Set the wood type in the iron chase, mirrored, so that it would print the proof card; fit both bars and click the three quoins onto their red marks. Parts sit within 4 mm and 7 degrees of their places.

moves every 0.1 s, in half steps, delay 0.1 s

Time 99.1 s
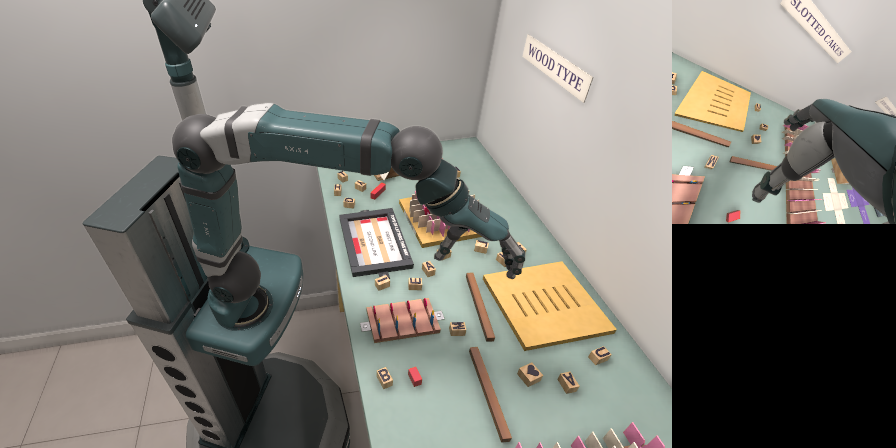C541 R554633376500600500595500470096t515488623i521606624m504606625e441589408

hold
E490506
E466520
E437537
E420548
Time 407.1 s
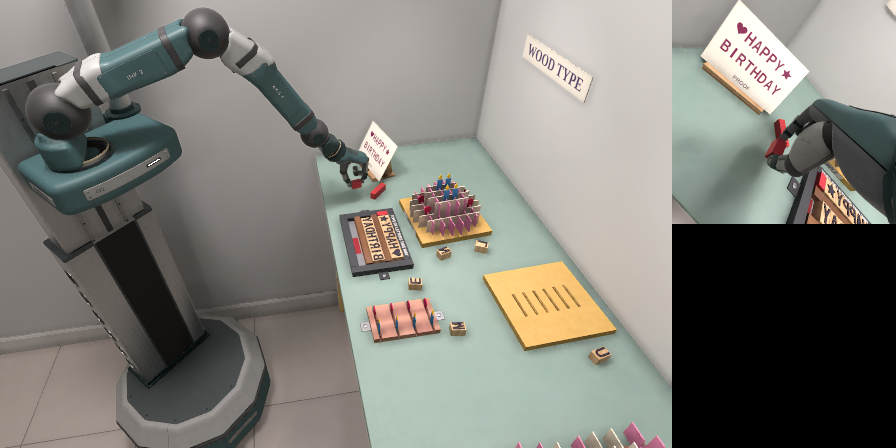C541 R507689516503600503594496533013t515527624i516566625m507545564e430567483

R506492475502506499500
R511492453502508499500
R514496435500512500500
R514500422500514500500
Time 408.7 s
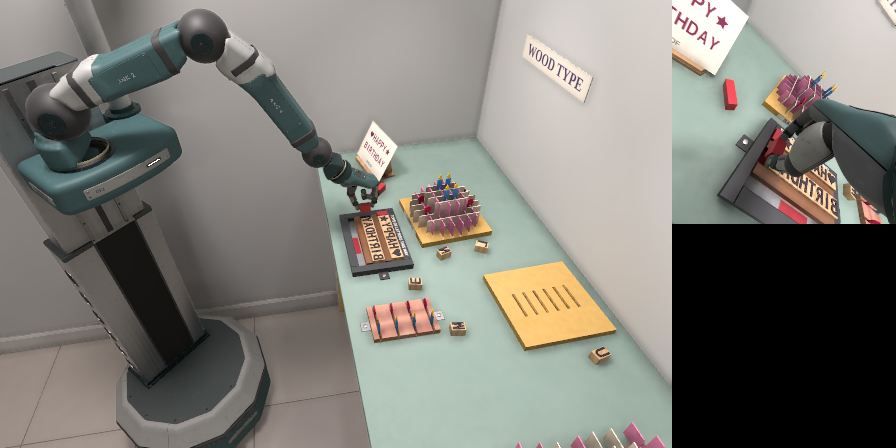C541 R513688486504600503599495514013t515527624i516566625m507545564e433564468

R500520500
R499524498
R499522496
R502516493
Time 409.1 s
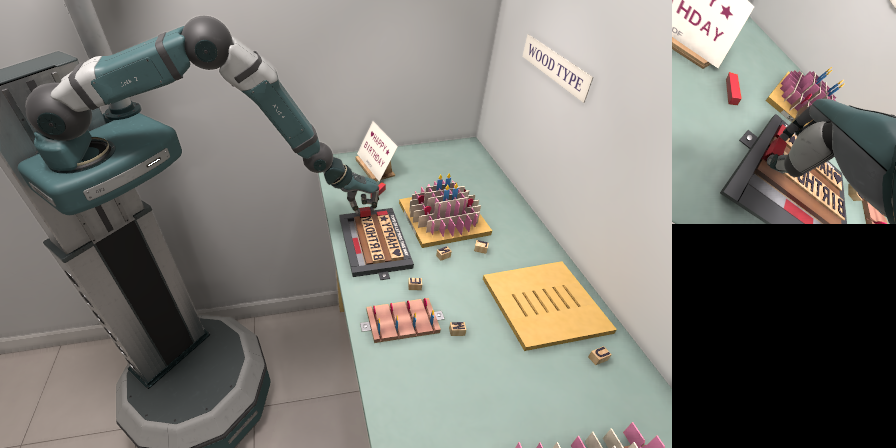C541 R512692486503600502599496515013t515527624i516566625m507545564e435567468

R501512494
R500510497
R500508500502500499500
R500506500
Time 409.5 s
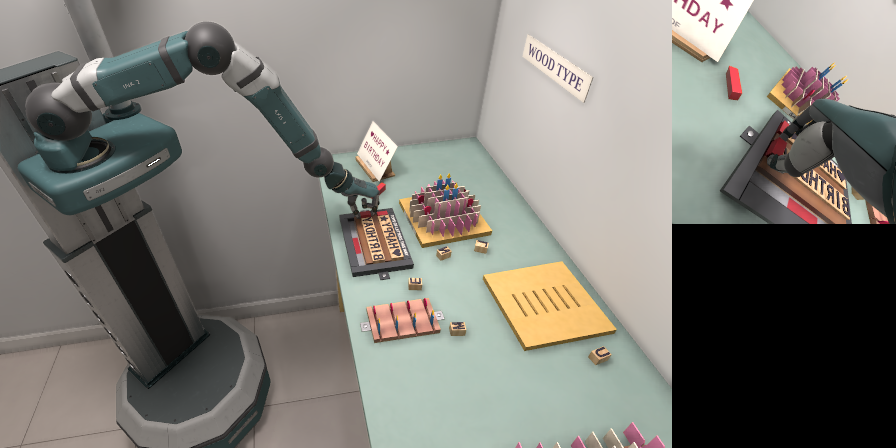C541 R513695485504600502599496515013t515527624i516566625m507545564e435570468

R499502498500500500500
R499502498
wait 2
Rt501509498i501491498
Rt500499500i500499500
Rt500498500i500502500
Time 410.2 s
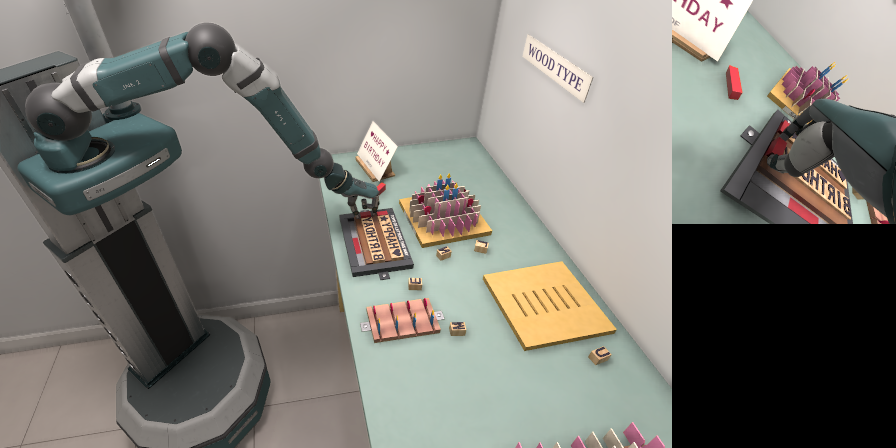C541 R513695485504600502599496514013t515528624i515567625m507545564e436570468

Rt500496500i500504500
Rt500496500
hold
Ri500500499
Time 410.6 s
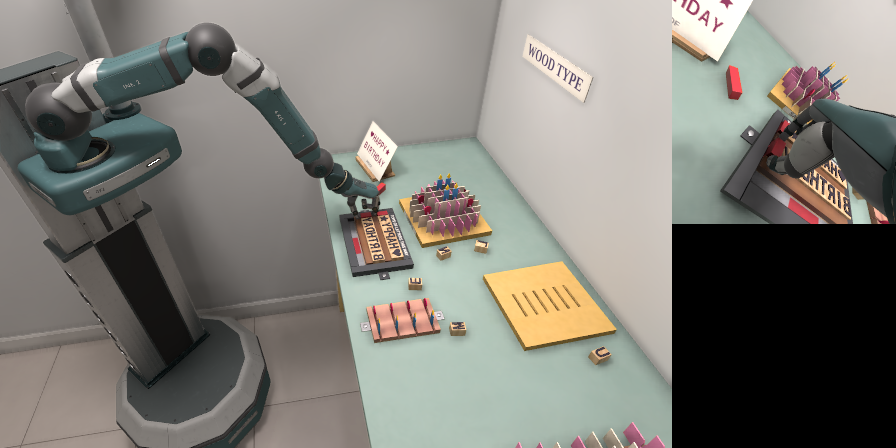C541 R513695485504600502599496514018t515525624i515571625m507545564e436570468

Rt500497501i500499500
R500494500t500497500
R500482500t500496500
R503474508506506498500t500498500m500499502
R508474519515514496500i500501500m500499505
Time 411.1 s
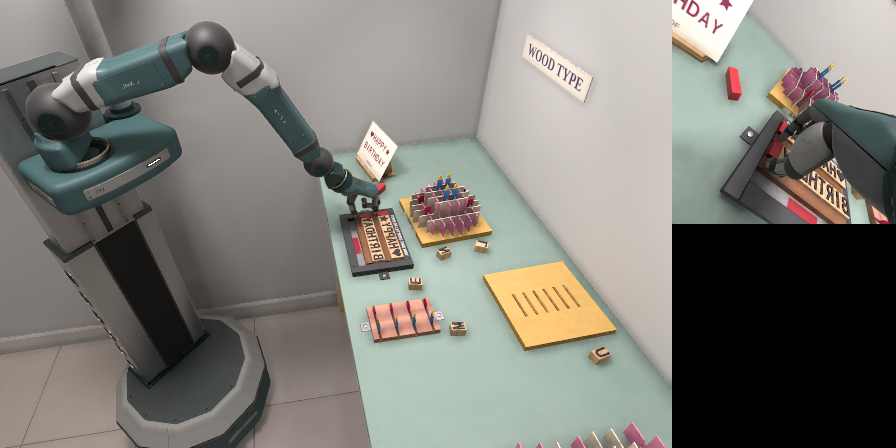C541 R513694485504600502599496514021t515522624i515571625m507545564e435569468

R511484530521520494500t500501500m500499507
R512492534525522493500t500501500m500500506
R511498532526522494500t500505500i500496500m500500506
R511500532528522493500
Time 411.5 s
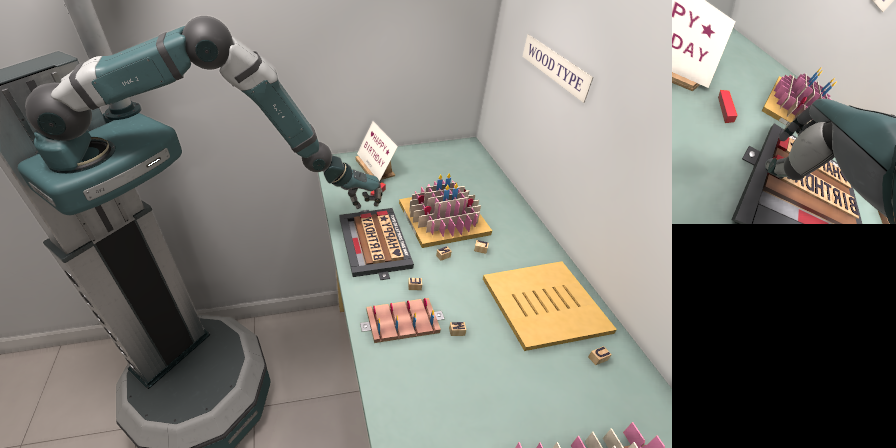C541 R515690491509598515600491501021t515521624i515571625m507543571e434568470

R510502535528520493500t500502500
R509502537529520495500t501508499i501491498m500500498
R509502537529520495500t500502499i500496499m499500500
R507504535529518495500t501508498i501492498m500500498
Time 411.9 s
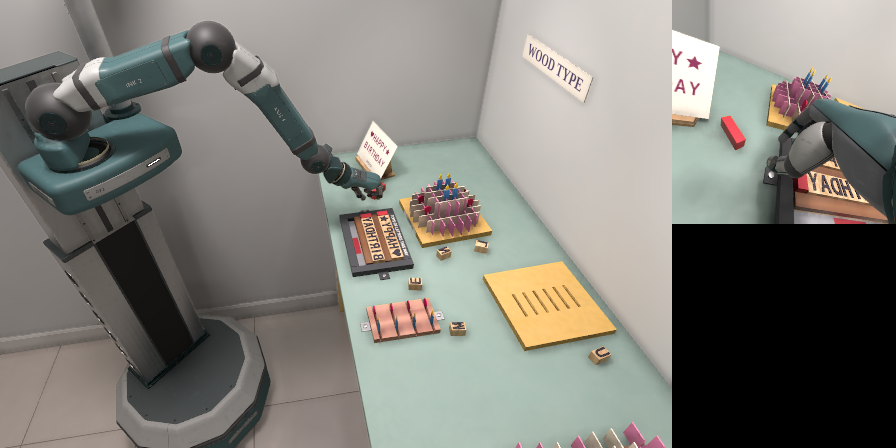C541 R518690499517593533598489483013t515526624i516566625m507543574e435571473

R507504535530518496500t499497501i499505501m500500501
R507502538530518496500i499505501
R506502536530516496500
R506502536529514498500
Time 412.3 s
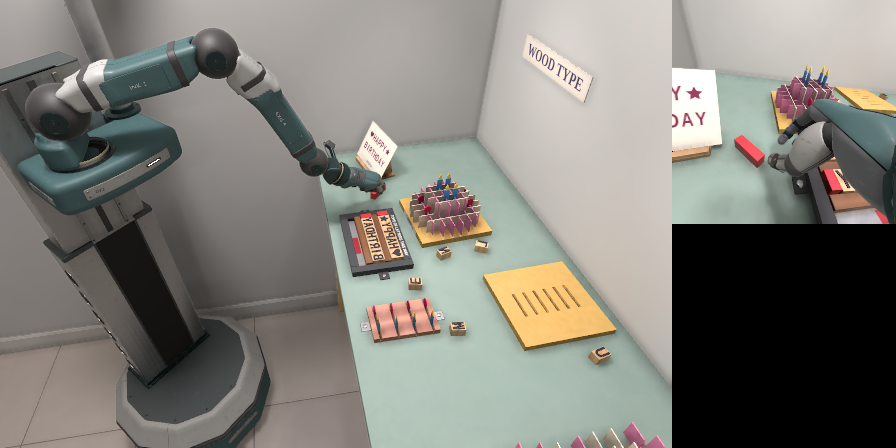C541 R520690507525583550594492468012t515528624i515565625m506543574e435575476

R504502530524512498500
R503502520517508499500
R502502512510504500500
R501500504504502499500
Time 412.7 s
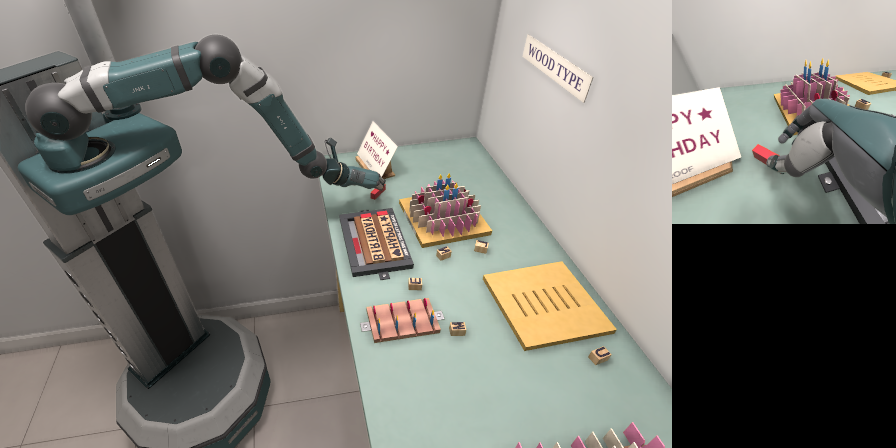C541 R521690514531573561591497458014t515526625i515567625m506543574e435579479

hold
hold
R504502505
R509508511499498498500
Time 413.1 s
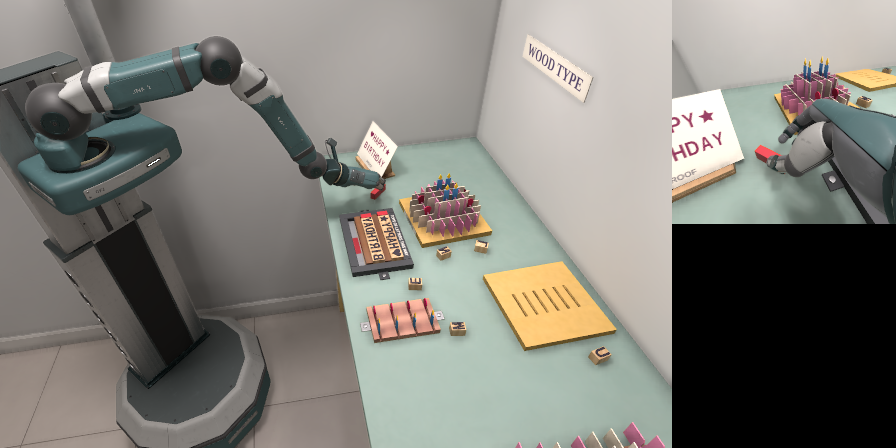C541 R521690515531571563590498457014t515526625i515567625m506543574e435580479

R514516514
R515522516500498500500
R510526510
R504528502t500505500i500496500
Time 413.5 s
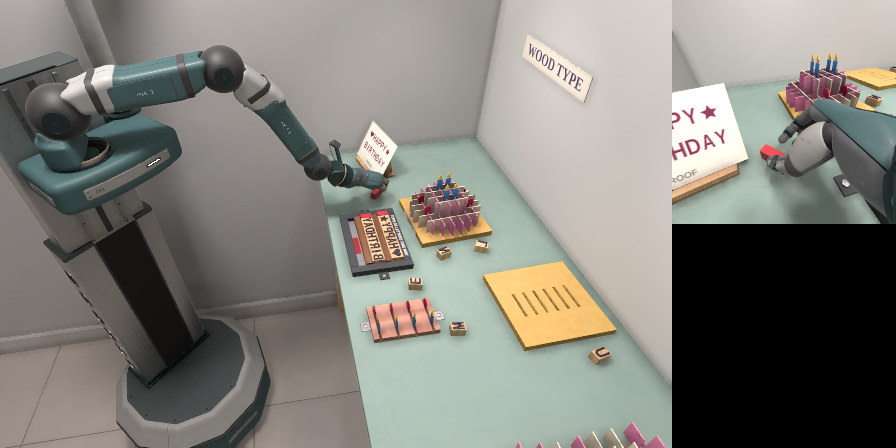C541 R524694518531572563591497459014t515526625i515567625m506543574e435585480

R502522499
R502514499t500502500i499500500
Rt501506499i501495499
R499502498t500501500i500499500
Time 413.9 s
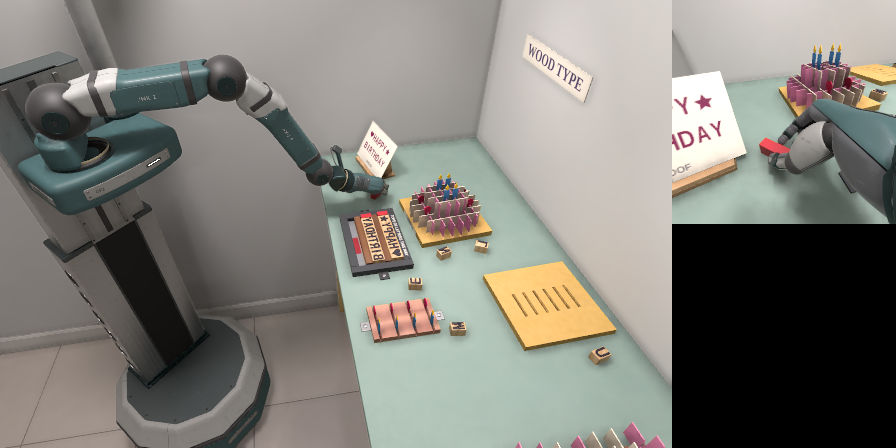C541 R525698518531571563591497459009t515530625i515564625m506543574e436590480

Rt501507498i501494498m500500499
Rt501513496i502488496m500500497
R500502500t501516495i502484495
Ri502485495m500500497
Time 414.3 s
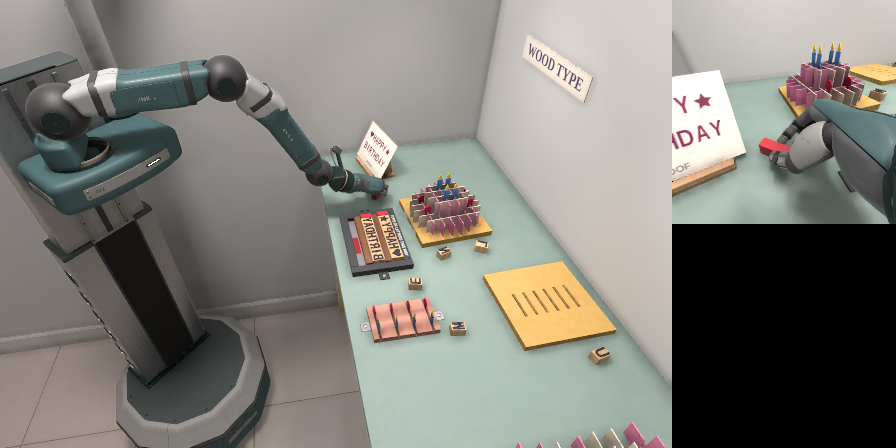C541 R524698518531571563591497459004t515534624i516561624m506543572e436590480

R500502500494496502500t502516495m500500497
R500500500487492506500t501514495i502486495m500500497
R501500502478486507500t501512496i502488496m500500497
R502500503473482508500t501510497i502490497m500500497
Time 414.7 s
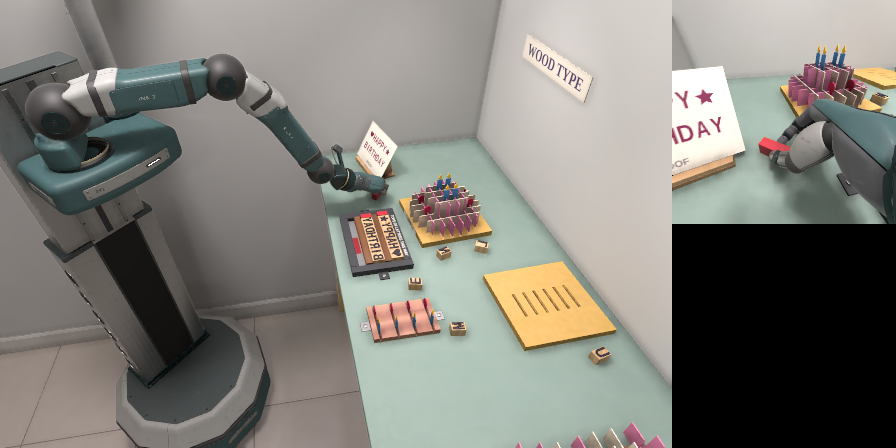C541 R524699518527576559593497463003t516534624i516561625m507544568e436589480

R504498505472480510500t500509498i501492498m500500497
R504500505471478508500t499508498m500500497
R502500506472476507500i501493498
R501500504474476506500t499506498i501495498m500501498
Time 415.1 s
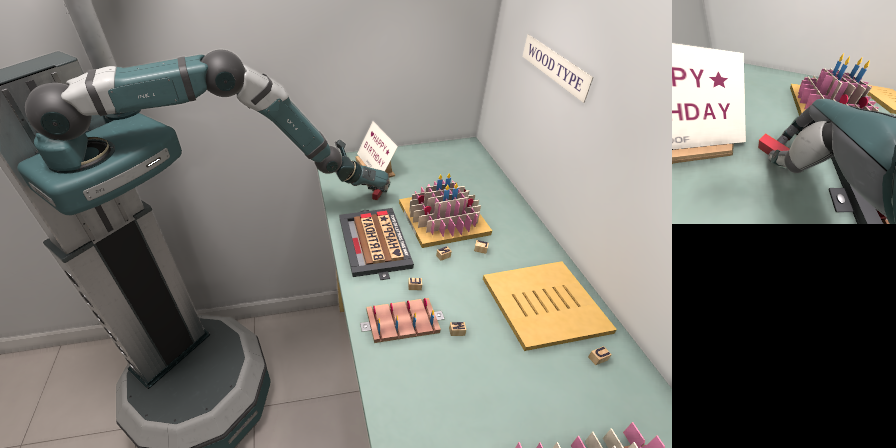C541 R525698518514588545597496478004t516533624i515561625m507544565e435587481

R501502504473474504500t499504499i501496499
R501502504474474503500t498502499i500497499m500501501
R501500504476474502500t499505498i501494498
R502500506476474499500t498508498i501491498m500500501
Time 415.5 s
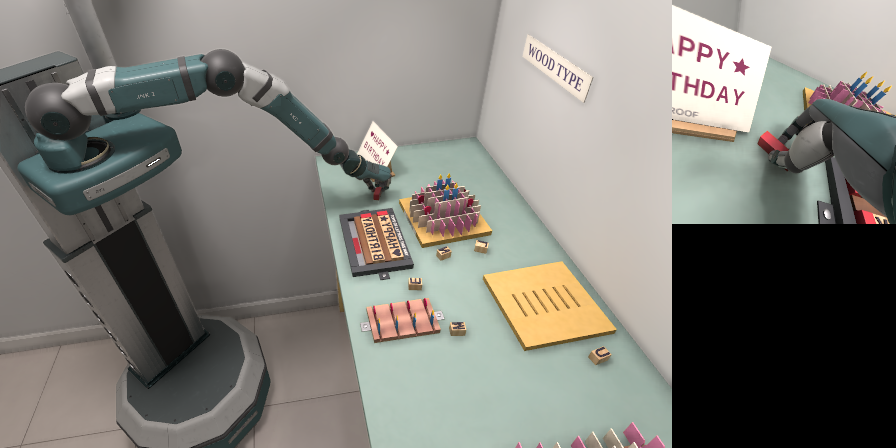C541 R525699519505596529600496497006t516533624i515562625m507545564e435587481

R502502506476472499500t499511497i502489497m500500499
R499502506478472497500t500515495i503485495
R499502506478472497500t500514495i502487495
R499502506478472495500t499511496i501489496
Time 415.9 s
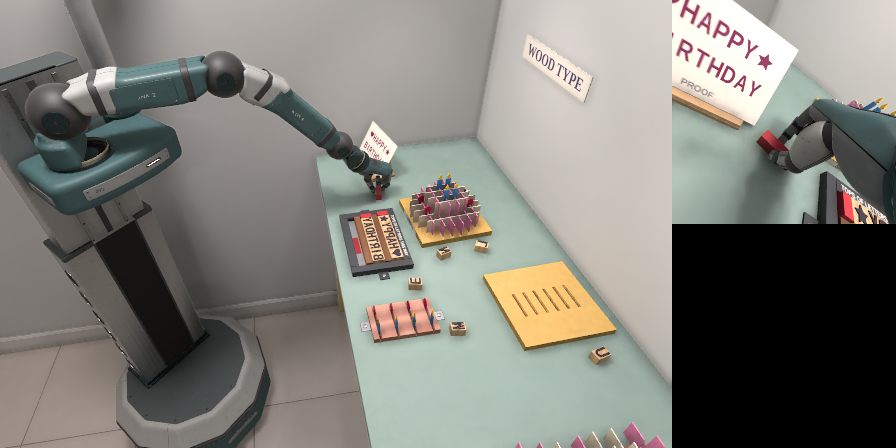C541 R525699519502599515599496515004t516534624i516561625m507545564e435588482

R498502504479470493500t499510497i501490497m500500499
R498502504479472493500t499511496i502488496
R500502503482476494500t500514495i503486495
R498502501485480494500
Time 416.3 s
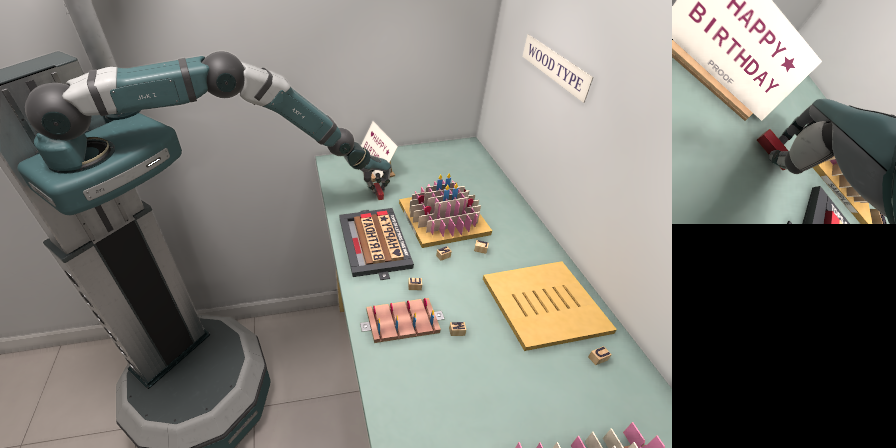C541 R525699519505600499593496536004t516534624i516561624m507545563e435589483

Ri502485495
Rt501515495
R500502500500500500500
Rt501515495
Ri503485495
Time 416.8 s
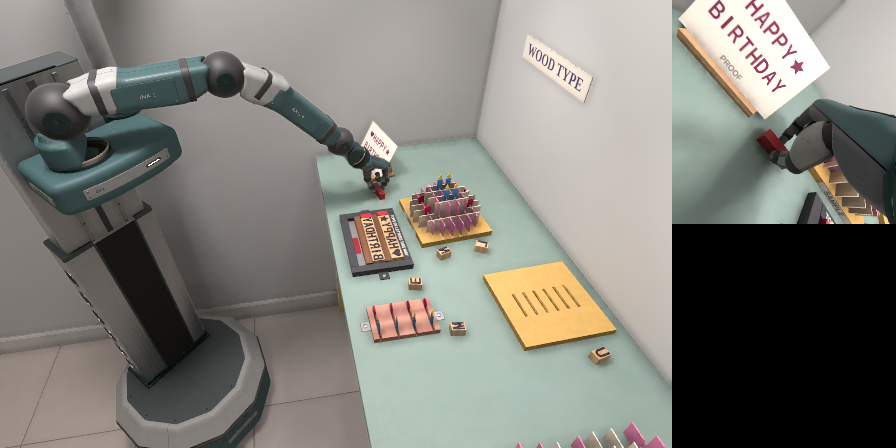C541 R525699520508599493589496545004t515534623i516561624m507545562e434589484

R499496498
R499484498
R498466488
R498450471500504500500
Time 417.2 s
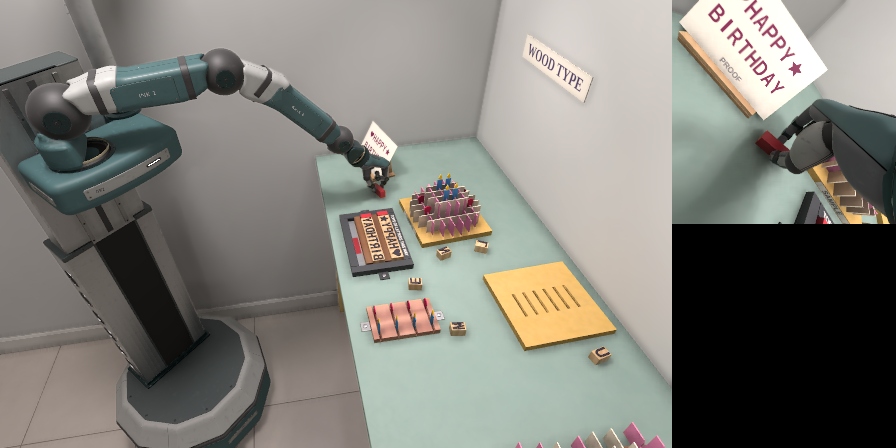C541 R524697519508599493589496545004t514534623i517561625m507545562e434588484

R495454458500506500500
R495470455500506500500
R497486467500504500500
R499494483
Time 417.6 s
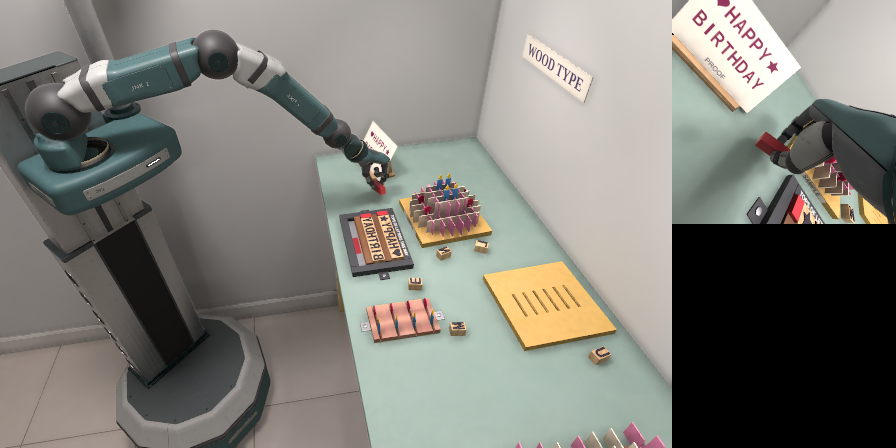C541 R523689511508599493591496542004t514534623i517561625m507545562e434577480

hold
Rt504515495
hold
R497510500
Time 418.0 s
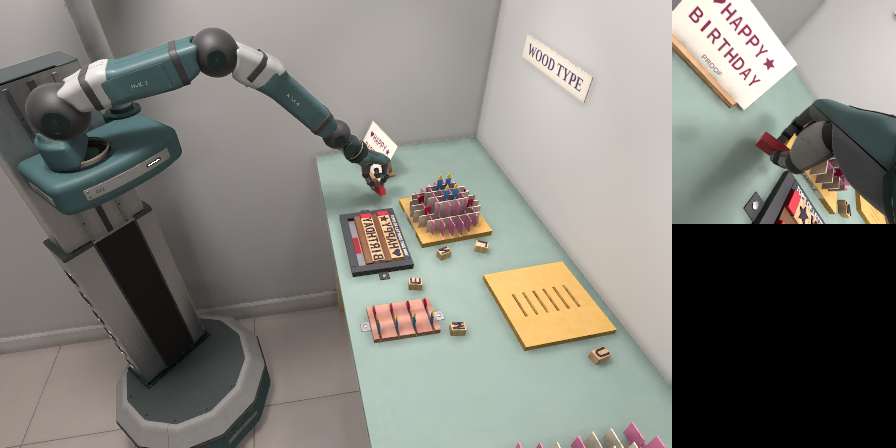C541 R523688510508599493591496541004t514534623i517561625m507545562e434576479

R492530499501502502500
R490534497
R494518499
hold
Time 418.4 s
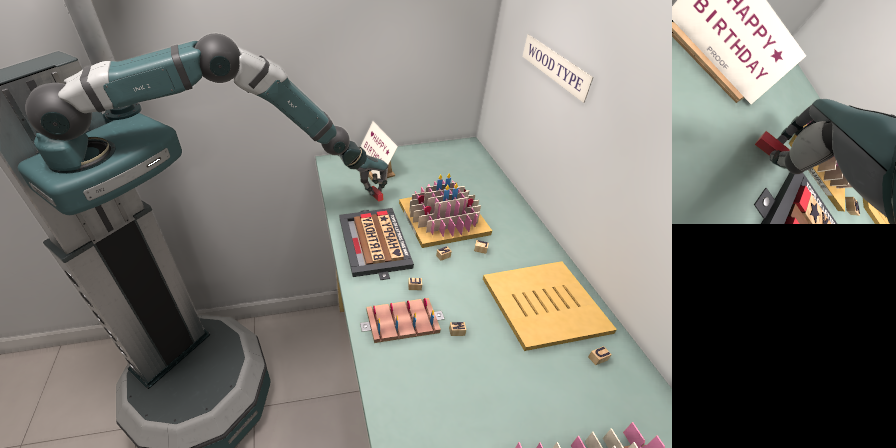C541 R522694510507600493591496540004t515534623i517561625m507545562e435579480

hold
hold
R500504500
R499508498
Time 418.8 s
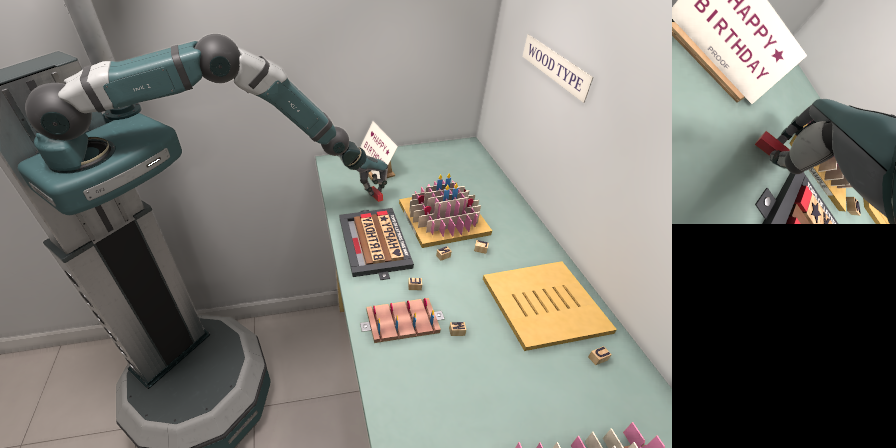C541 R522694510507600493591496540004t515534623i517561625m507545562e435579480

R499512498499498498500
R500514500t504515495
R500512500500500500500
R500510500
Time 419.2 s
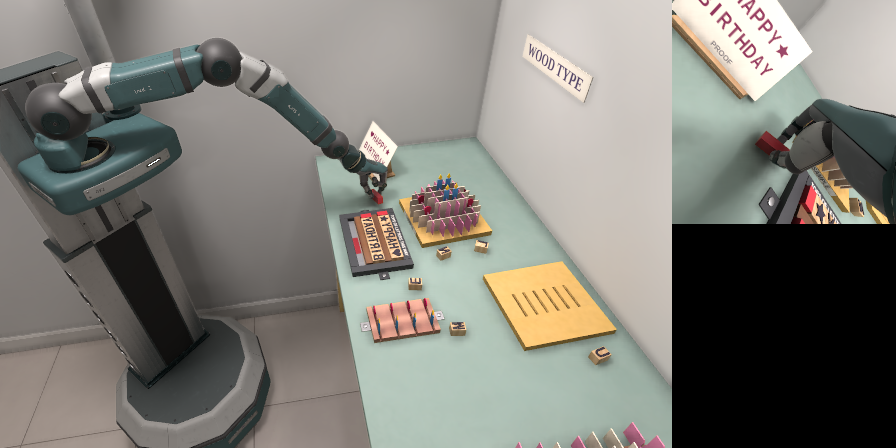C541 R522696510508599493591496541004t515534623i517561625m507545562e435581480

hold
hold
hold
Rt502508498i500492498
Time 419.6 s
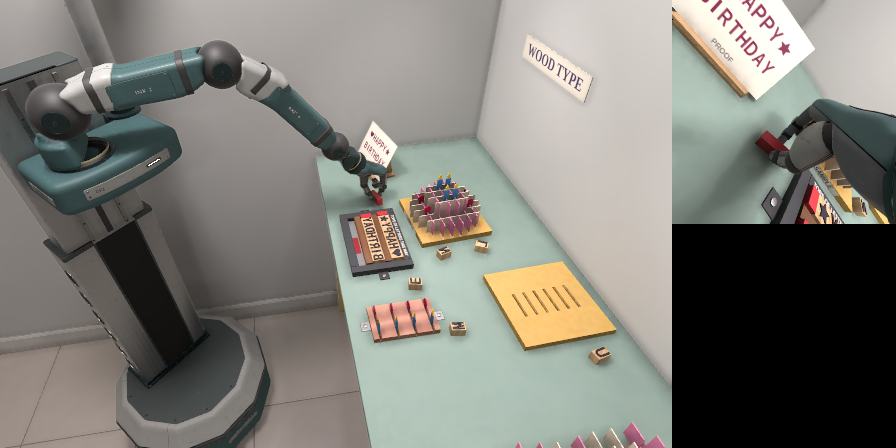C541 R522697510507599493591496541004t516534624i517561625m507545562e435582480

Rt499500500i500499500
Rt500498500i500502500
Rt500498500
hold
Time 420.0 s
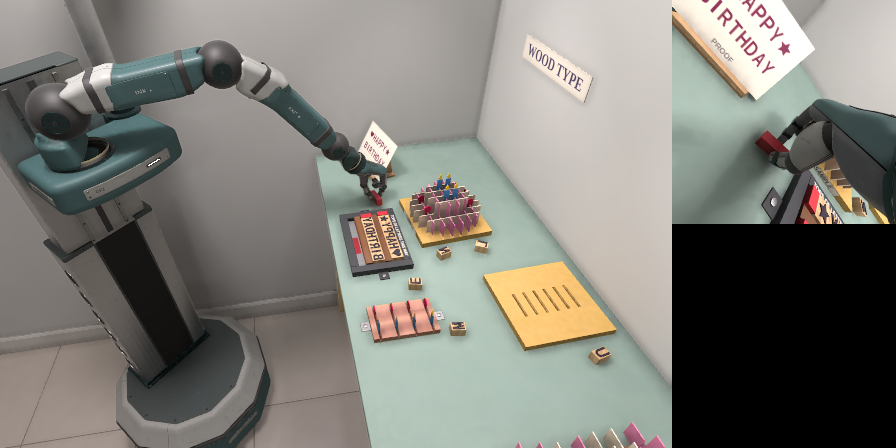C541 R522697510507599493591496541007t515532624i516563625m507545562e435582480

hold
R499490498
R499472498
R498464491500502500500t500497500i500502500m500499502
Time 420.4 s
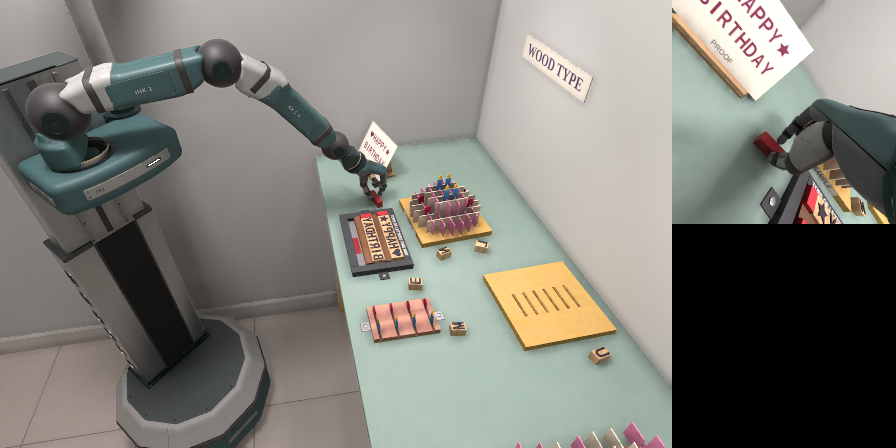C541 R522696510507599493591496541008t515531624i517563625m507545562e435581480

R492468481500504500500t500496500i499503500m500499506
R491480479m500499508
R496490488t500498500i499502500m499499507
Rm499500502
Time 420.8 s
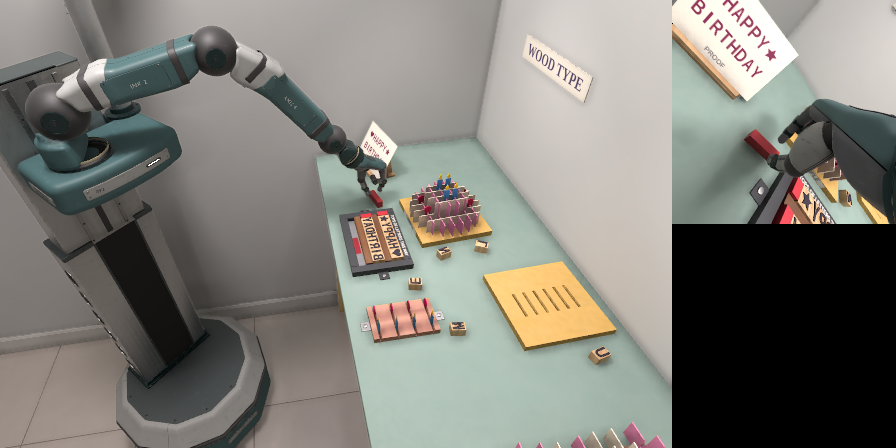C541 R521690507507599493592496539012t515528624i516566625m507543569e434574478

Rm500500502
Rt500499501m500500502
R502504503501502502500
R507510512504504502500m500500502
R508522517505506503500m500501502
